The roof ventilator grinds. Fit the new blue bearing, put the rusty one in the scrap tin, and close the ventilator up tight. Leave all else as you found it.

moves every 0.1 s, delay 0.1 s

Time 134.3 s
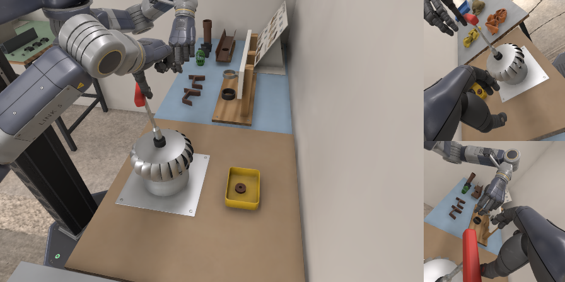C544 R466578388511593535528463589079t515500624i524594625m506594625r490540566l479539560e408575296 L475597442500600500513500599042t515481624i524425625m506425625r490460566l479461560e431584509

R481500521
R492500526
R502500527t502499500
R512500523t502500500
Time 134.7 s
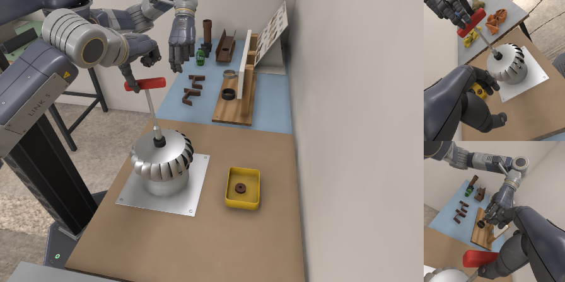C544 R459578398511593535528463589081t514498624i524594625m506594625r490540566l479539560e411572299 L475597443500600500513500599042t515481624i524425625m506425625r490460566l479461560e431584509

R519500516e514495517
R524500506
R525499496t500502500
R522499486t500502500
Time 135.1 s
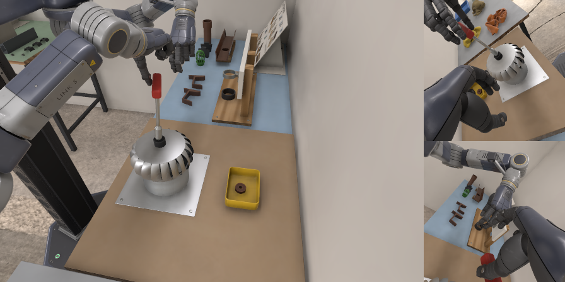C544 R468578404510593535528463589082t516498624i524594625m506594625r490540566l479539560e416571305 L475597443500600500513500599042t515481624i524425625m506425625r490460566l479461560e431584509

R515500478
R505500473t499501500e492502489
R495499471
R485499476t498499500
